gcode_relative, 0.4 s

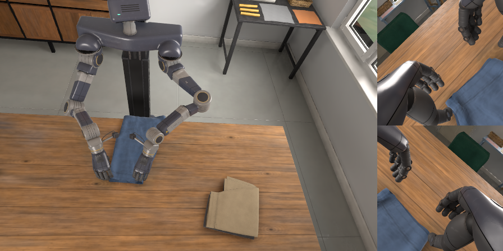R 614 -67 872, 0 14 -99, 96 27 4, 41, tips 15 19 124, 21 75 125, 4 75 126, -13 75 122, -27 78 109. L 609 77 859, -3 -12 -99, -94 34 -1, 42, tips 15 -18 124, 21 -75 125, 4 -75 125, -13 -76 122, -28 -78 110. Base. Camera 1148 185 2044, -58 11 -81, 2 99 12

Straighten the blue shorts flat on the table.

T1 G91 G1 X-4.0 Y1.0 Z-45.3 A0.1 B0.4 C-1.0 S41.6
T2 G91 G1 X9.1 Y-7.5 Z-34.3 A-1.0 B-0.3 C3.4 S41.3
